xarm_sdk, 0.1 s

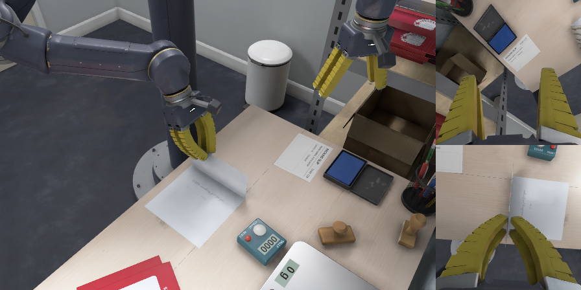R 569 -22 789, 34 25 -91, 60 -80 0, 5. L 593 312 943, 0 0 -100, 0 -100 0, 110. Camera 1158 -138 1434, -68 17 -71, 25 97 0
right.set_servo_cartesian([569.3, -22.0, 788.5, -179.9, -25.2, 36.6])
right.set_gripper_position(41)
left.set_servo_cartesian([592.8, 311.6, 942.9, 180.0, 0.0, 0.0])
left.set_gripper_position(849)

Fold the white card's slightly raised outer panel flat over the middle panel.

right.set_servo_cartesian([569.1, -21.6, 788.5, -180.0, -25.2, 36.6])
right.set_gripper_position(81)
left.set_servo_cartesian([592.9, 311.5, 943.0, 180.0, 0.0, 0.0])
